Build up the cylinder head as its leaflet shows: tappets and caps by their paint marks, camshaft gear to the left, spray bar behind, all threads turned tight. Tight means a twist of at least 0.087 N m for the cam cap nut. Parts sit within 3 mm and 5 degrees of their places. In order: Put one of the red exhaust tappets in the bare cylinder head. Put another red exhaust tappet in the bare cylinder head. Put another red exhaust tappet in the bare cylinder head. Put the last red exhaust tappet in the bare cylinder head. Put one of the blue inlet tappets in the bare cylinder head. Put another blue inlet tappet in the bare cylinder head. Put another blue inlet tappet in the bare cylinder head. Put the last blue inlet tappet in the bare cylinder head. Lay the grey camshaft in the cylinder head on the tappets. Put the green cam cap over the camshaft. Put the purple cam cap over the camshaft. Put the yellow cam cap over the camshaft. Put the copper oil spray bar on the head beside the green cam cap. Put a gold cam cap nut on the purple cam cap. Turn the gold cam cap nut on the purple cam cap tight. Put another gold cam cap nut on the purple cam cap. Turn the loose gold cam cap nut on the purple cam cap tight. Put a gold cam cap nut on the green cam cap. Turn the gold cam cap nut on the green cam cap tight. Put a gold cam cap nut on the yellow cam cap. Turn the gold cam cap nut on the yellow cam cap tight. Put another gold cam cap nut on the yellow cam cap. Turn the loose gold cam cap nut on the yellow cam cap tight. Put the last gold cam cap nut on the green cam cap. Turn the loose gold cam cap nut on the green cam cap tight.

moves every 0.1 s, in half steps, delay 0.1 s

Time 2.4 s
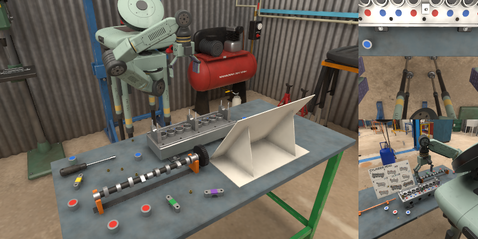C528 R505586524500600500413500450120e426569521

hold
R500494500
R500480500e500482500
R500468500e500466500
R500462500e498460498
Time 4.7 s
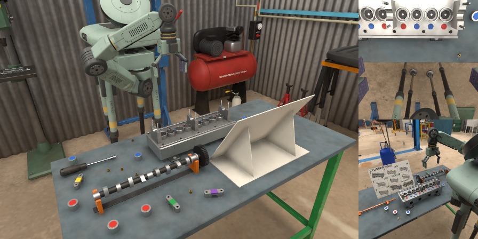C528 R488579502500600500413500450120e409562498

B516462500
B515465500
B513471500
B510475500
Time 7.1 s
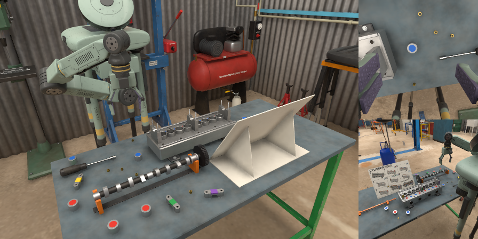C528 R448598452500600501404501471091e373575480

R436550420498508500495e472526511
R436552420500510500500e475510519
R436552420498510500494e481506516
R434552421498510500500e485518505
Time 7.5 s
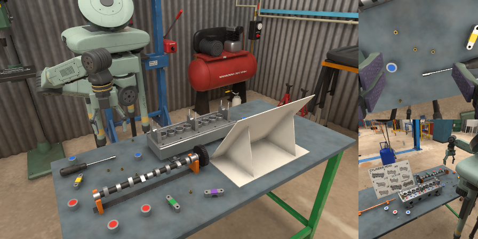C528 R435608435501600501403501478084e367579484

R437554422498512500493
R439558424498512500500
R441560426498512500492
R442562427498514500500
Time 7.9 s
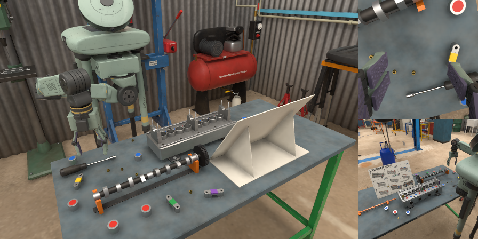C528 R421620420501600501401501486074e364584484

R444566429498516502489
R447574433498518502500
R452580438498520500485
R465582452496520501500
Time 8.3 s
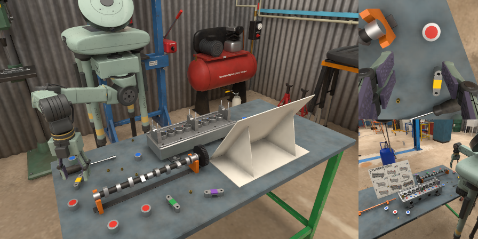C528 R409635406500600501400500497059e364592481

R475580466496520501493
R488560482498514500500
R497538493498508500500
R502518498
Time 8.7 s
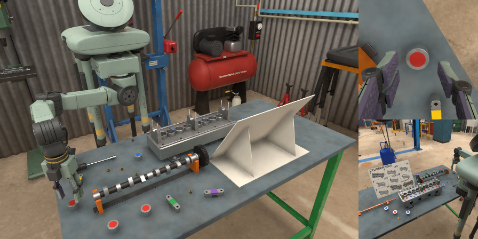C528 R405649400500600501400500509050e363600479

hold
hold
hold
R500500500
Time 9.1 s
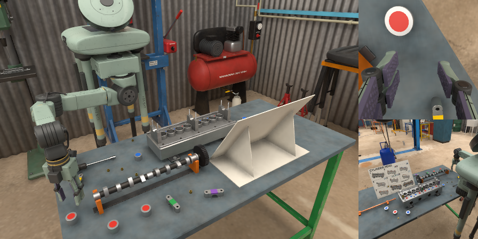C528 R405651400500600500401500510050e363601479

hold
hold
R502498491500502500500
R507494480500506500500
R513486461500506500500
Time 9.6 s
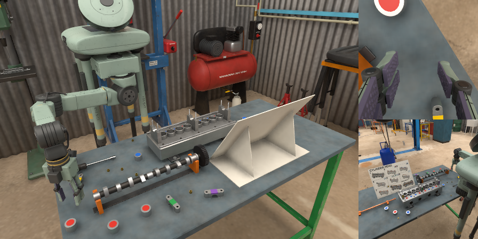C528 R405651399500600500401500511050e363601478

R518484444500506500500
R521490439500506500500
R518502444500508500500
R512512465498508500500
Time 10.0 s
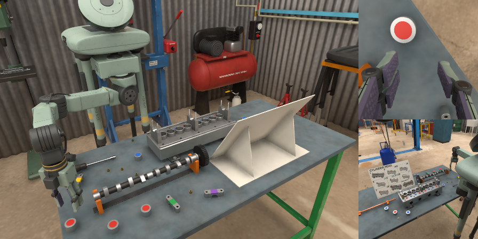C528 R408648389500600500401500515050e373599471

R505518483498506500500
hold
R500506498
hold
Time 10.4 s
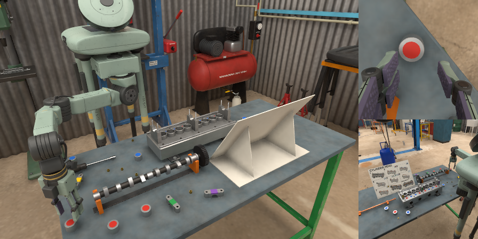C528 R410650384500600500402500519050e377601467

hold
hold
R501494494500502500500
R502492487500506500500
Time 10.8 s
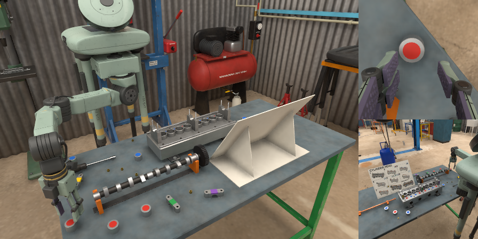C528 R410651384500600500402500519050e377601467

R507490480500508500500
R508494478500510500500
R507502482500510500500
R502512491
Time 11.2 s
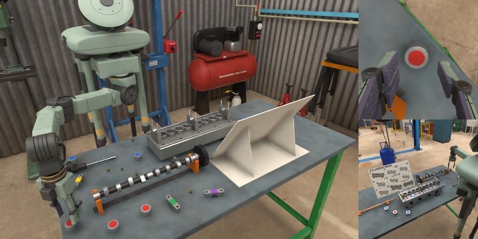C528 R411649380500600500403500525050e381600465

R499510496500504500500
hold
hold
hold
R500510500
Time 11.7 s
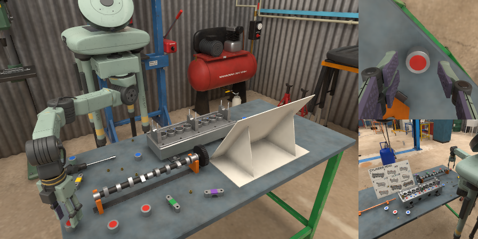C528 R411650379500600500404500528050e383601464

R502520500
R502524500
R500522500
R500514500
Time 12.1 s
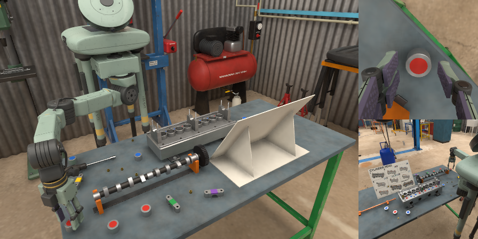C528 R411654379500600500404500528050e382602464

hold
hold
R500500500500500500480
hold
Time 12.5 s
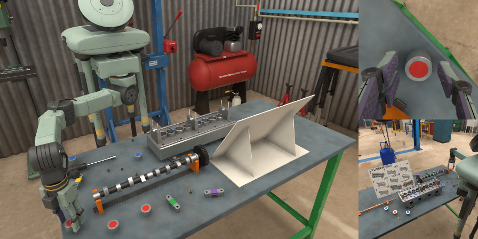C528 R411655379500600500404500528050e382603464

hold
hold
hold
hold
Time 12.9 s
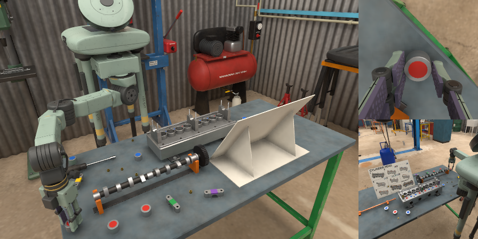C528 R411655379500600500404500528034e382603464

hold
R500500500500500500496
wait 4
R500488500
R500472502
R503444506498504500500
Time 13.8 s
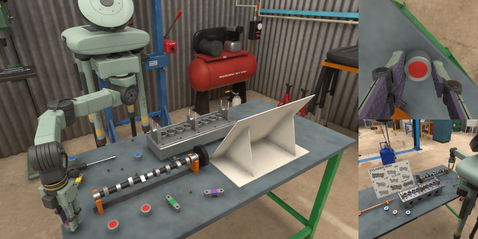C528 R411654379500600500404500528033e382603464

R508424513500510500500
R520412529500512502500
R531412547500514500500
R540422564500514500500
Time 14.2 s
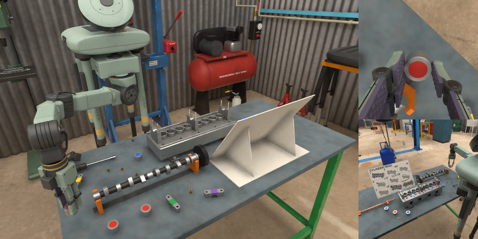C528 R414638383500600499406500534033e382596465

R547436575502512500500
R552450580502512500500
R555460585502512500500
R557468589502510500500
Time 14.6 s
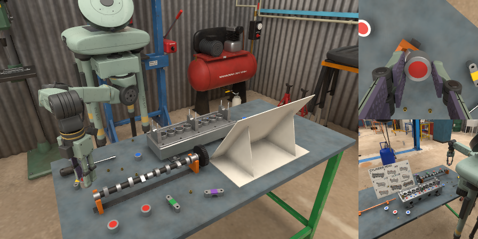C528 R424626399500600499410500543033e377588471

R560474591502510500500
R560476591504510497500
R562476592504510497500
R560476591502510500500
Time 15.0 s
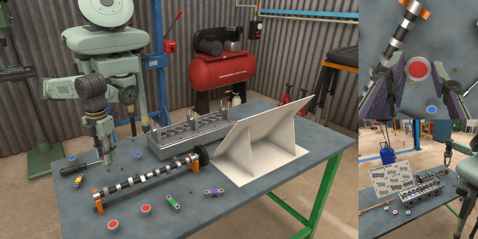C528 R436620417500600499413500549033e373583476

R562478592502512500500
R560476593502512500500e505466515
R560476593502510498500e509464515
R560476591502510498500
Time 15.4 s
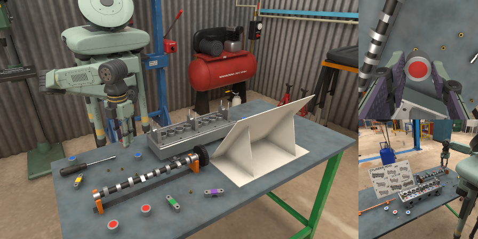C528 R449615437499600499417500556033e373577480

R562478590502510500500e519482494
R562478592502510500500e525494483
R560478591502510500500e529492482
R560480593502508500500e538496475
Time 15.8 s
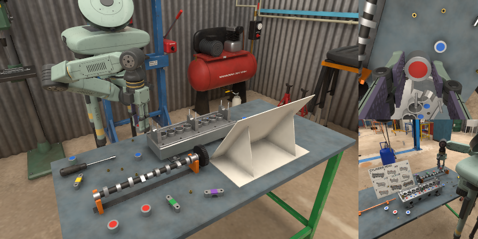C528 R461610455499600499421500562033e377572479

R560484595502508500500e543488478
R560492591502510498500e548492475
R554502581502512498500e550498472
R540518560502512498500e541516468
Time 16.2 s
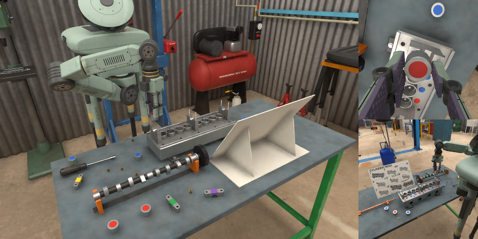C528 R474608474500600499426500567033e385569475

R525534538502512500500e529530468
R514554518502508500500e511536473
R505570505
R500572500
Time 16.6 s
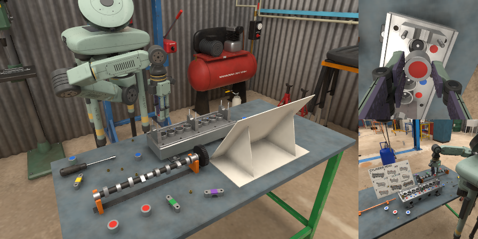C528 R478616481499600500430499572033e392574469

R500566500
R500550500
R500534500
R500516500
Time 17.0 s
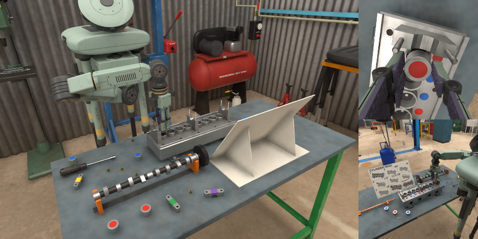C528 R478629481499600500430499572033e391580467

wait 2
R500500500
R500502498
R498506498
R498508500
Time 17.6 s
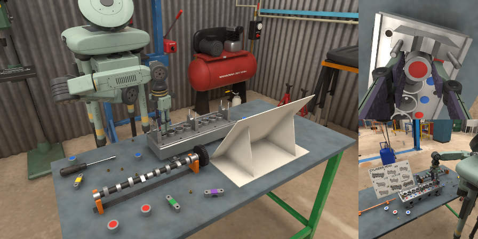C528 R478630481500600500430500572033e390581466

R500510500
R500510500
R500512498
R500514498
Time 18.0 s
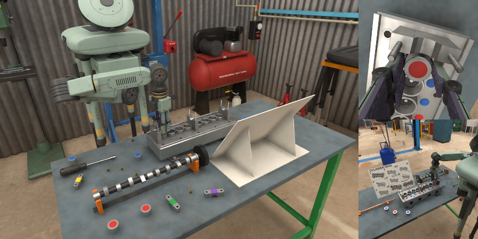C528 R478632481500600500430500572033e390582466

R500512500
R500512500
R500510500
hold
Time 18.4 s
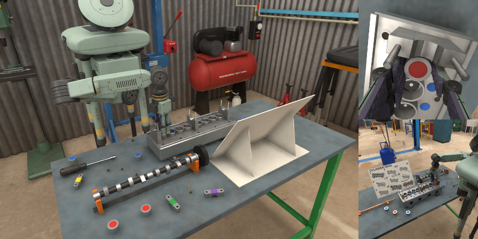C528 R478635481500600500430500572033e390583466

R500500500
hold
hold
hold
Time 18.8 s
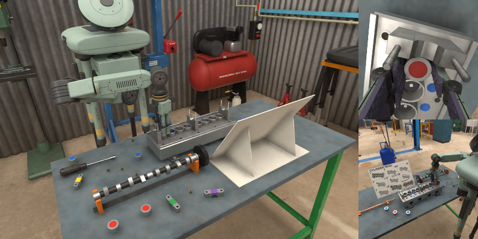C528 R478635481500600500430500572033e390583466

hold
hold
R500500500500500500510
R500500500500500500507
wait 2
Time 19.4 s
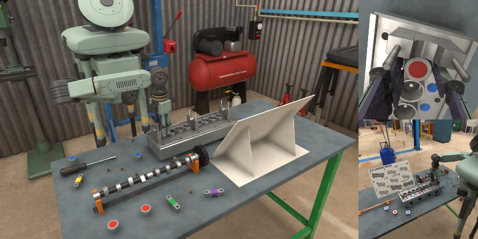C528 R478635481500600500430500572041e390583466

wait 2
R500488500
R500472500
R500444500
R500424500
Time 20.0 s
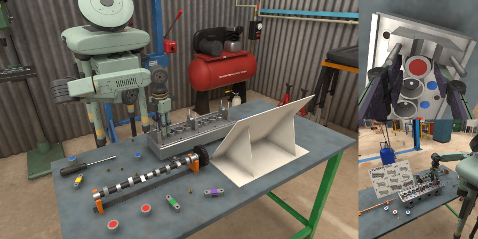C528 R478632481500600500430500572041e390582466

R498418500
R498428498500502500500
R494448481500504500500
R488466459500506500503
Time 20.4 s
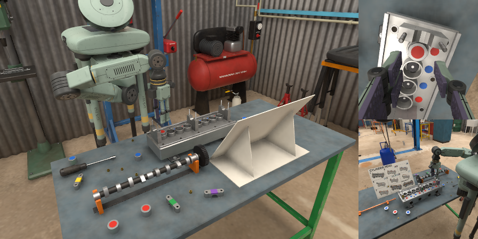C528 R478617481500600500431500572040e391576468

R479488433500508500500
R471498410500508500500
R466508396500506500500
R466514394500506500500
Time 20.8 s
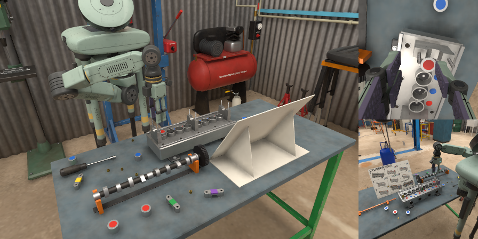C528 R474612468501600500434500575043e387578469

R466518392
R468520392498504500500
R468522392498504502500e494510499
R468522396498504500500e497488507
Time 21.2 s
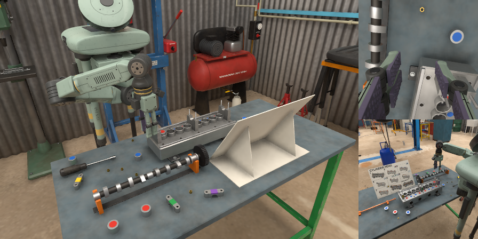C528 R467616446501600501437500578043e384584468

R466522394e501488504
R466524394496504501503
R468526396
R468528394498504500500
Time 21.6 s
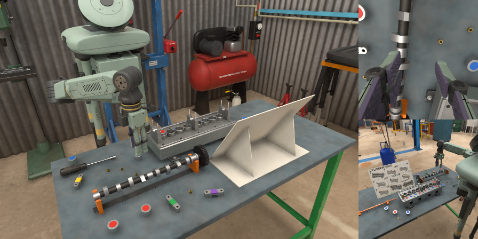C528 R460620424500600501439500579044e385583468

R468532396498504500500
R468536396498504500500
R471540400498504500500
R471544402498506500500
